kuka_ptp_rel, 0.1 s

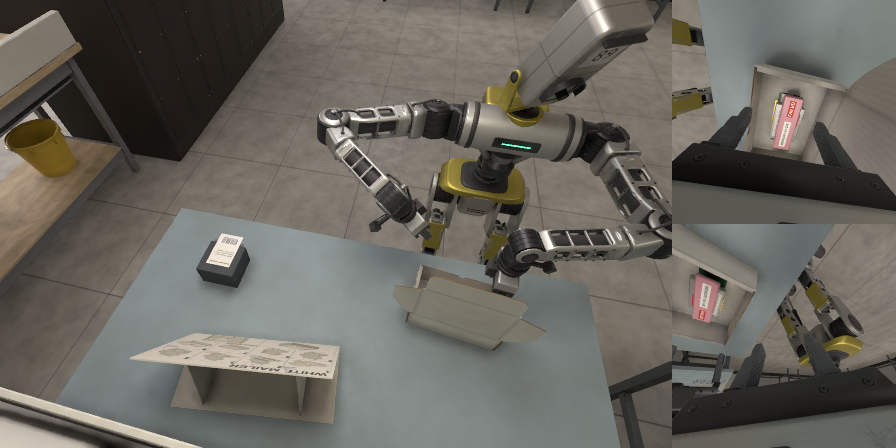R joints 101 67 -101 115 -54 83 -88, 321 -202 209, -34 43 -84, -74 -67 -4, 55. L joints 90 17 -93 93 -91 87 -19, 430 13 147, 0 -1 -100, 100 -9 1, 86. Torso joints 419. Base. Camera 956 -266 1008, -59 -17 -79, -26 97 -1

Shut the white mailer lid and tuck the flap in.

R: PTP_REL {A1 -1.72, A2 0.74, A3 0.35, A4 -4.62, A5 3.42, A6 -1.31, A7 -0.95}
L: PTP_REL {A1 -1.66, A2 6.77, A3 1.93, A4 3.83, A5 1.14, A6 -3.21, A7 -3.23}
SET_torso({t1 0.8})
